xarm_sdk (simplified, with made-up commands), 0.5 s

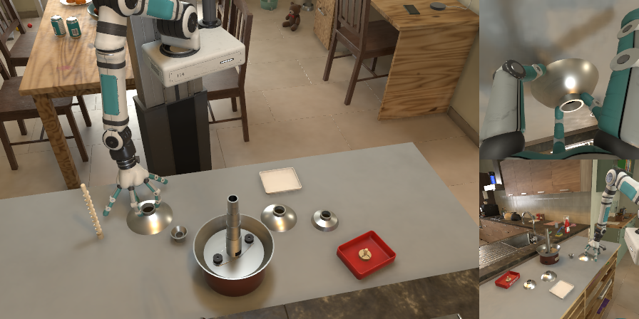R 391 -326 31, 31 5 -95, 94 14 31, 81, tips 0 -47 147, 113 -37 129, 29 40 147, -29 40 147, -112 -37 129. Base. Camera 1384 -542 1096, -64 38 -67, 51 86 0
arm.set_servo_cartesian([390.7, -326.5, 31.0, 162.0, -0.1, 98.7])
arm.set_gripper_position(436)
arm.move_thumb(0.0, -46.8, 146.8)
arm.move_index(112.7, -36.6, 129.1)
arm.move_middle(29.2, 40.2, 146.9)
arm.move_ring(-28.9, 39.8, 146.7)
arm.move_little(-112.5, -36.8, 129.1)
base.move(0.0, 0.0, 0.0)

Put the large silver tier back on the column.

arm.set_servo_cartesian([390.9, -326.5, 37.2, 162.0, -0.1, 98.7])
arm.set_gripper_position(347)
arm.move_thumb(0.0, -46.7, 146.9)
arm.move_index(113.2, -36.2, 128.7)
arm.move_middle(23.0, 36.6, 146.3)
arm.move_ring(-22.7, 36.4, 145.8)
arm.move_little(-112.8, -37.0, 128.8)
base.move(0.1, 0.1, 0.0)
